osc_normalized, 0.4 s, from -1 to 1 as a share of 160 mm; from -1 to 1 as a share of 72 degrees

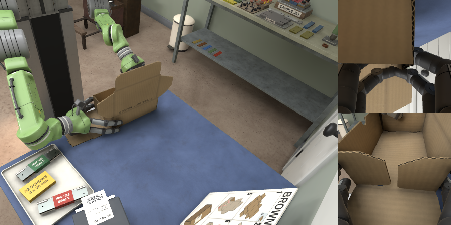R 503 -83 28, -2 96 -29, 100 2 0, 126, tips 18 -76 145, 18 77 144, -18 76 145, -18 -77 145. L 523 105 69, 85 3 -53, -3 100 1, 3, tips 18 12 143, 18 -7 141, -18 -4 140, -18 6 140. Base. Camera 1033 -434 700, -41 58 -71, 71 69 16

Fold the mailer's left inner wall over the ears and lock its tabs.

[0.000, 0.000, 0.000, 0.000, 0.000, 0.000, -1.00, 0.000, 0.000, 0.000, 0.000, 0.000, 0.000, 0.000, 0.000, 0.000, 0.000, 0.000, 0.000, -0.001, 0.013, -0.002, 0.000, 0.000, 0.000, 1.00, 0.000, 0.049, 0.046, 0.000, -0.075, 0.059, 0.000, -0.077, 0.065, 0.000, 0.077, 0.065, 0.000, 0.000, 0.000]
